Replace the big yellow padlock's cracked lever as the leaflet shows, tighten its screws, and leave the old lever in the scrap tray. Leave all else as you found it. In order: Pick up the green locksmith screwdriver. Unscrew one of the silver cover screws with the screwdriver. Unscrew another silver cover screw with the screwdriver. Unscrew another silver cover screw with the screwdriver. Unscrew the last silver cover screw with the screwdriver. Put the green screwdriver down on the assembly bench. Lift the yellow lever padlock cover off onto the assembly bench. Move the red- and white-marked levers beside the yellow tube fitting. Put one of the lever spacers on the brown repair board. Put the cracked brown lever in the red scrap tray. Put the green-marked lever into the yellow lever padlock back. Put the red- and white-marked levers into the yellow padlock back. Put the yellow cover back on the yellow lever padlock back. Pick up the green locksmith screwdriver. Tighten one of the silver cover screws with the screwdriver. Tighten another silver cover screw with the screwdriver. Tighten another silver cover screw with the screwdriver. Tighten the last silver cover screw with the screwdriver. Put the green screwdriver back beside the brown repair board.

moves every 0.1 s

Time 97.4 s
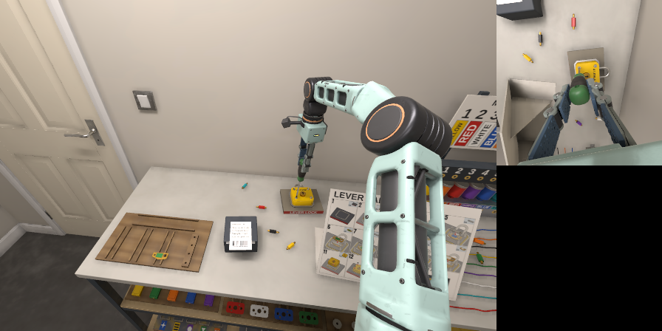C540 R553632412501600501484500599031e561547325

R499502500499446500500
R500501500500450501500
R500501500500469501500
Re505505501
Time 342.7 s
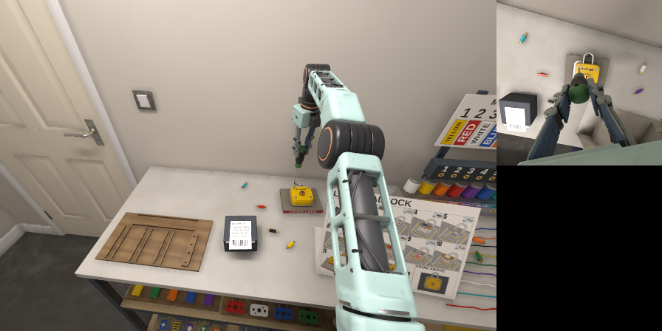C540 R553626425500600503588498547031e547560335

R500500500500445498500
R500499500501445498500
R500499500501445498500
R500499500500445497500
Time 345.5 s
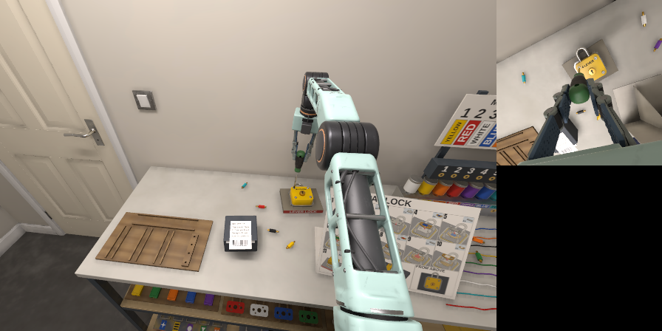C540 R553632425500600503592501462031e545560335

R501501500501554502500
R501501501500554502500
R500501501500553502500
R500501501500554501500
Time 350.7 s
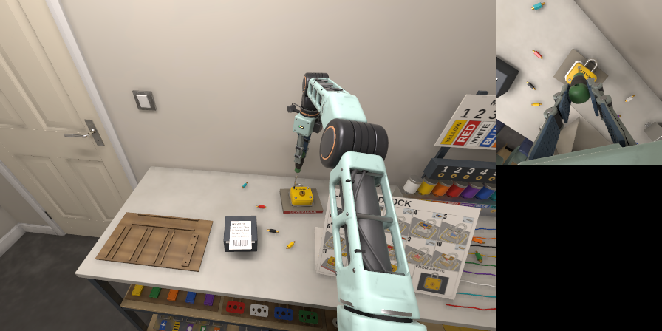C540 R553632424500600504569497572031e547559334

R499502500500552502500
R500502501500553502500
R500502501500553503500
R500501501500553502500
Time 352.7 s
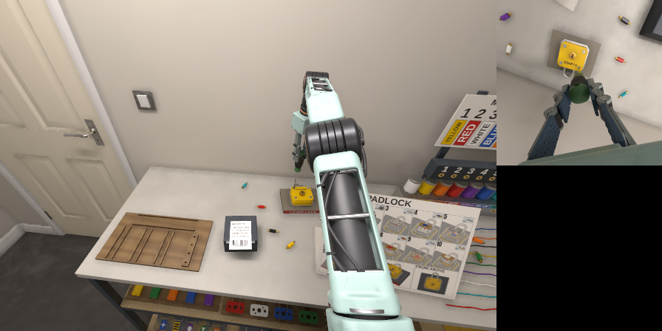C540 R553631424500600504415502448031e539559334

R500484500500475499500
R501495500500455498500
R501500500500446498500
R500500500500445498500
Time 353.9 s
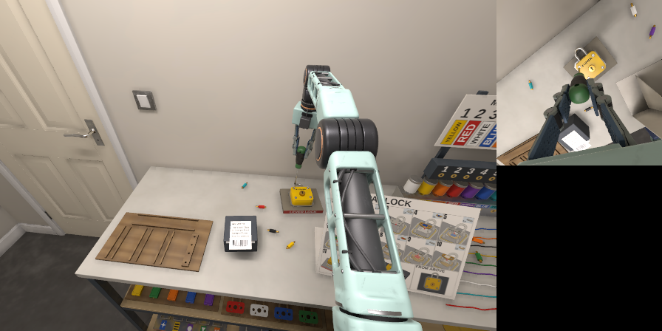C540 R553627424501600504594501465031e544558334

R500500501500444498500
R500500500500445498500
R500499499500444497500
R500499500500445497500
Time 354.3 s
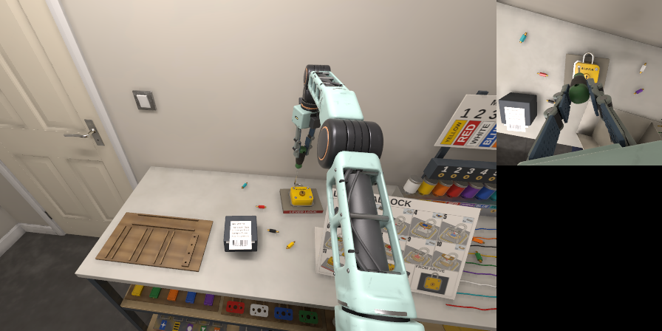C540 R553627424500600504593498537031e546558334

R499500500500445498500
R500500500500445498500
R500500500500445498500
R500500500500445498500
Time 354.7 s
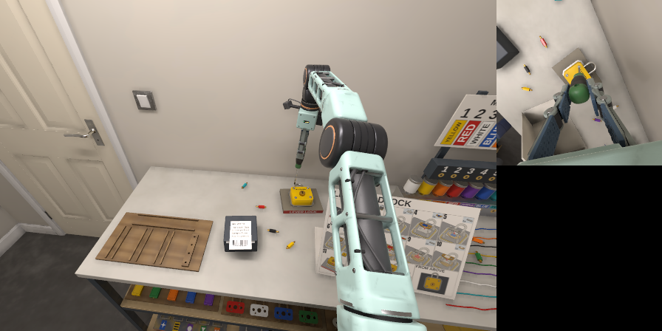C540 R553627425500600504525496597031e547559334

R500500500500444498500
R500500500501448498500
R500500500501468499500
hold
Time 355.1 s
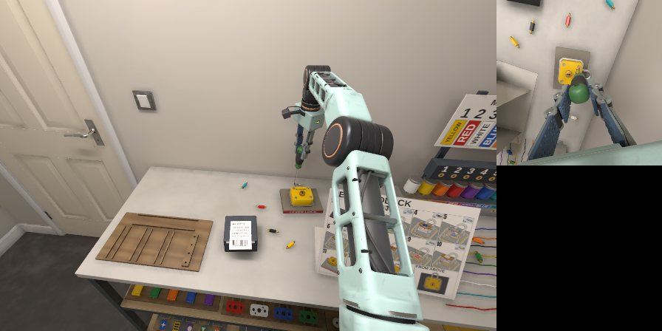C540 R553627424500600504459496591031e549558334

hold
R500499500500500499500
hold
R500501500500498500500
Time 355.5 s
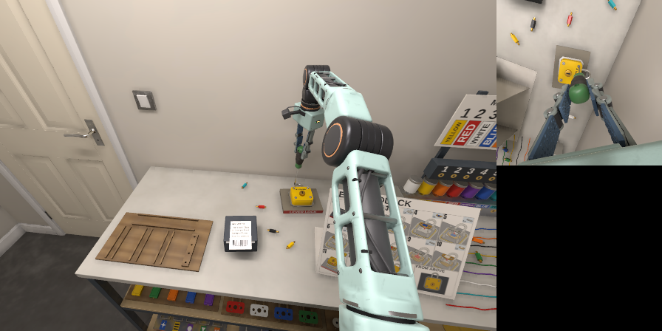C540 R553627424501600504456497590031e549558334

R500508500500492500500
R501515500500487500500
R501515500500490500500
R500510500500500500500
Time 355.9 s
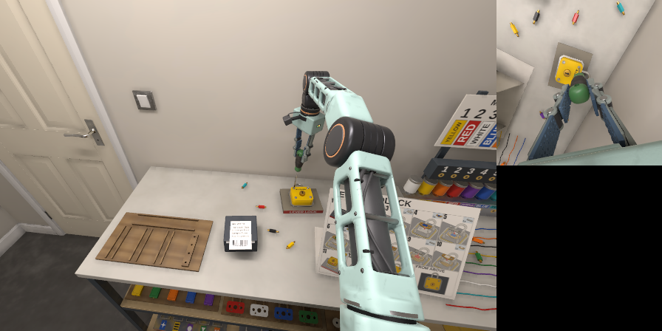C540 R553632425500600504444497583031e550559334

R500505499500523501500
R500501500500543502500
R500501500500552502500
R499501500499553502500
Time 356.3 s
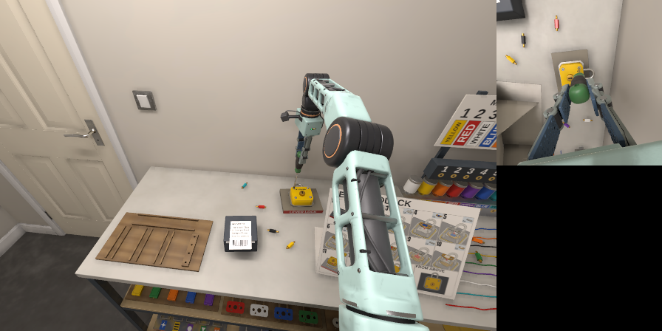C540 R553633424500600504493496600031e549558334

R500501500500554502500
R500501500500554502500
R500501500500554502500
R500501501500553502500
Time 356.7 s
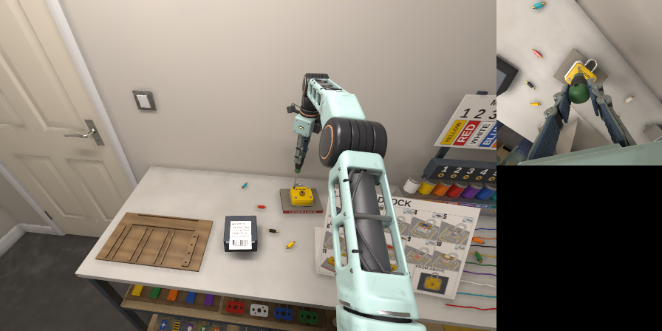C540 R553633424500600504568497573031e547558334

R500501501500555502500
R500501501500554502500
R500501501500554502500
R501501500500554502500
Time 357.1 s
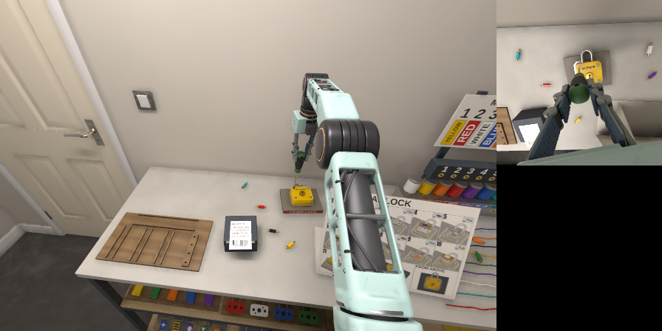C540 R553633424500600504599499510031e545559334

R501501500500553502500
R500501500500554502500
R500501501500554501500
R500501501500553501500
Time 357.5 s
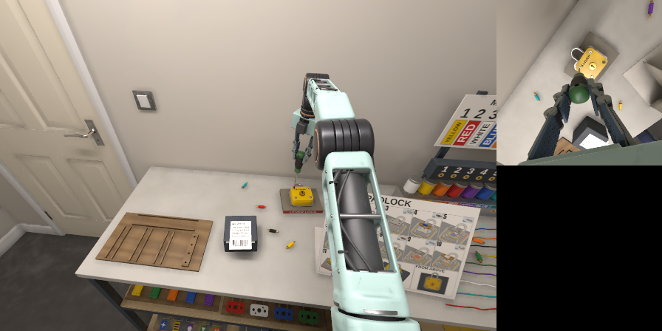C540 R553633424500600504569503428031e543559335

R501501501500554502500
R501501500500553502500
R501501500500554502500
R500501500499554501500
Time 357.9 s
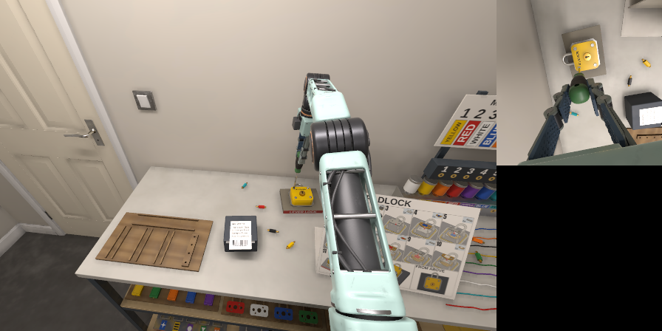C540 R553633424499600504495504400031e541559335

R500501501499554501500
R500501500499549501500
R500500499500527500500
R500497499500503499500
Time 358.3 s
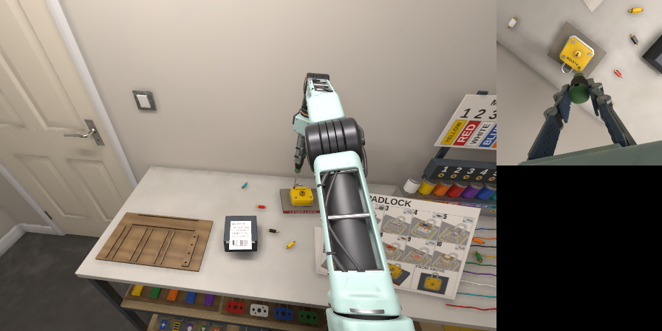C540 R553633425499600504437503423031e539559335

R501488500500495499500
R501480500500492499500
R499484500500475499500
R499494500500455498500
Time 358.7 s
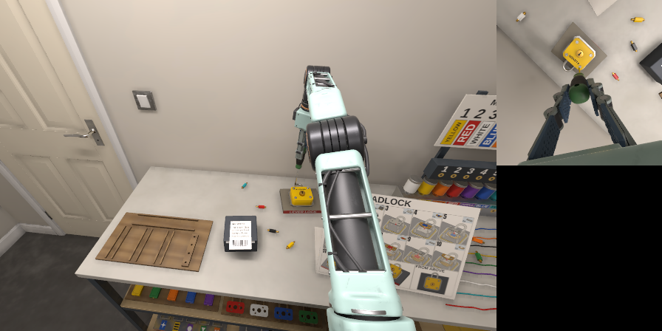C540 R553627425500600504452504412031e540558334

R501500500499446498500
R501500500500446498500
R500500500500445498500
R499499500500445498500
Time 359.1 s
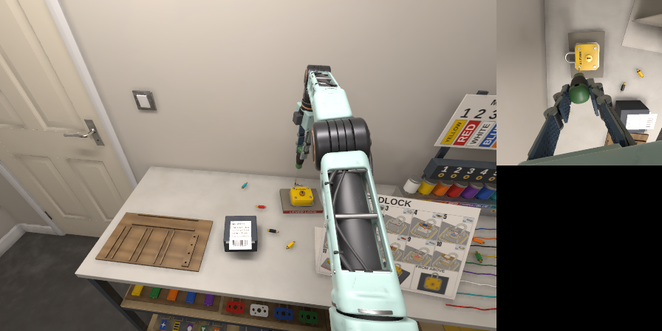C540 R553627424500600504532503405031e542559334

R500500500500445498500
R500501500500445498500
R500499500500445498500
R500499500500446497500
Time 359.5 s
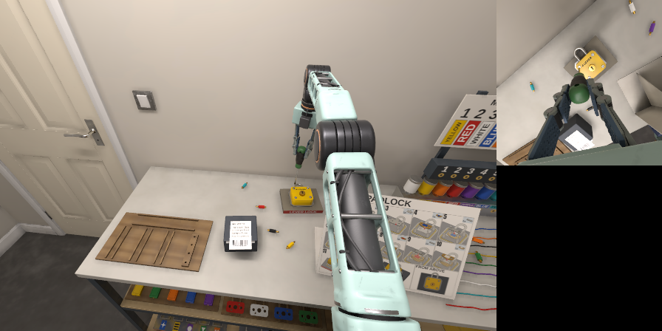C540 R553627425500600504592501461031e544559335

R500500499500446498500
R499500499500444498500
R500500500500445498500
R500500500500445497500
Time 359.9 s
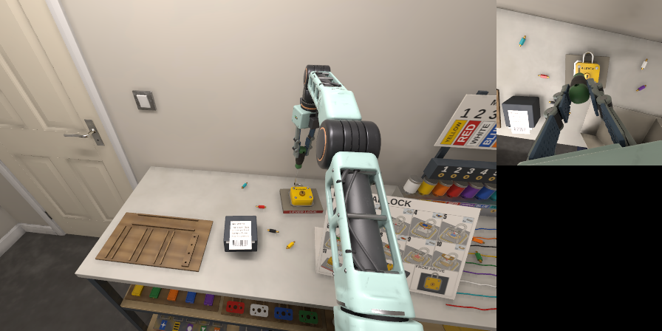C540 R553627424500600503591498542031e545559334

R500500500501445498500
R500499500501444498500
R500499500500445498500
R500499500500445497500
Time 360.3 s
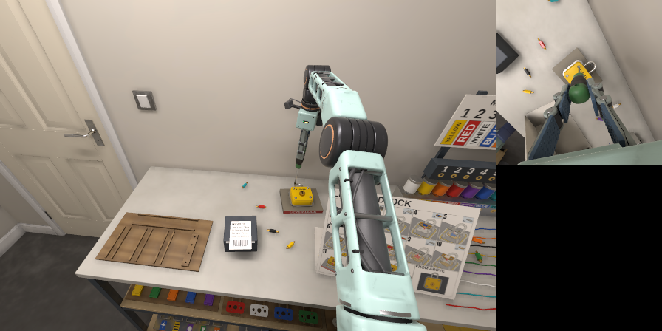C540 R553627424500600504530496595031e547558334

R500500500500445497500
R500499500500444498500
R500500500500445498500
R500500500500449498500
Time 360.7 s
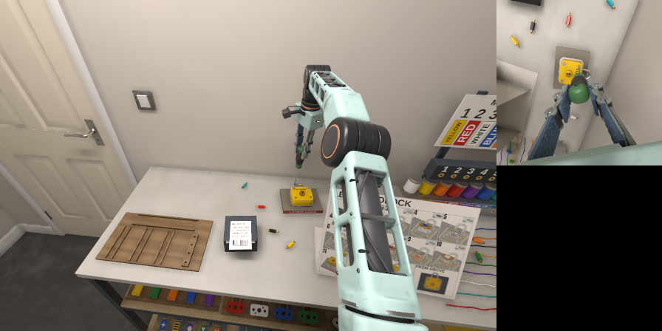C540 R553627424500600504459497591031e549559334

R500500500501468499500
R500500500501488500500
R500499500500498500500
hold
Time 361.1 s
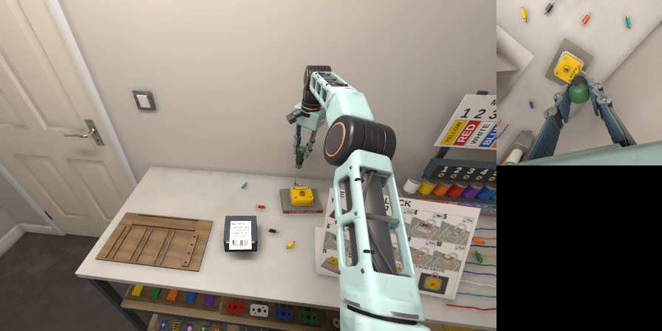C540 R553627424500600504427497568031e550558333

hold
R500509500500492500500
R499517500500485499500
R499517500500489499500
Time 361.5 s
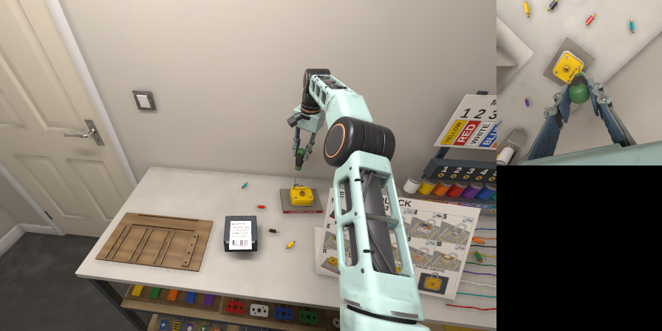C540 R553630424500600504420498560031e550559334

R500511500500500500500
R501505500500522501500
R500503500500542502500
R500503500500552502500
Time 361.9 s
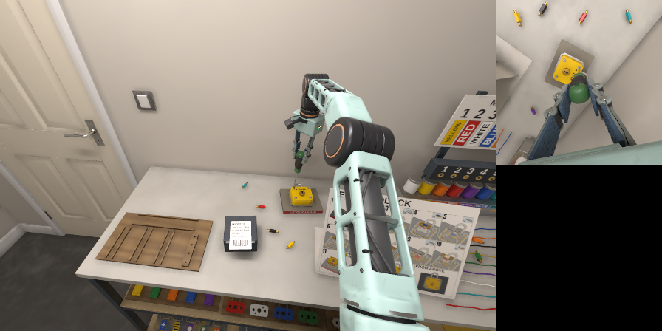C540 R553633425500600504439497579031e550559334

R499503500500554502500
R500503500499554502500
R500503501499553503500
R500503500500553502500
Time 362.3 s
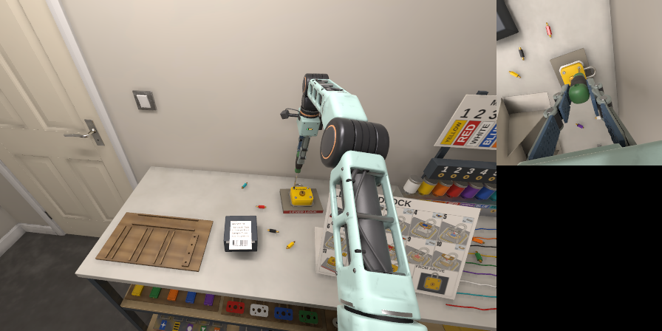C540 R553633425500600504505496600031e548559334

R499503500500554502500
R499503500500555502500
R500503501500554503500
R500503501500554502500
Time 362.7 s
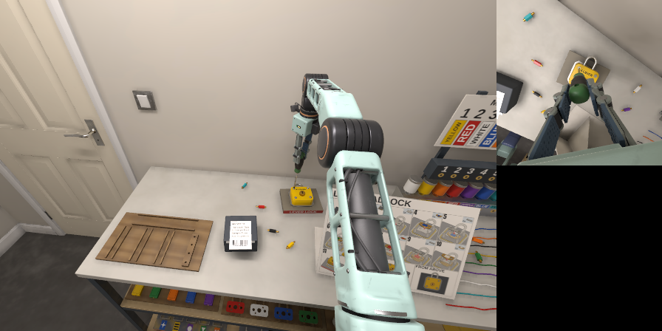C540 R553633424500600504582497557031e545558334

R500503501500554502500
R500503501500554502500
R500503501500553502500
R500503501500554502500
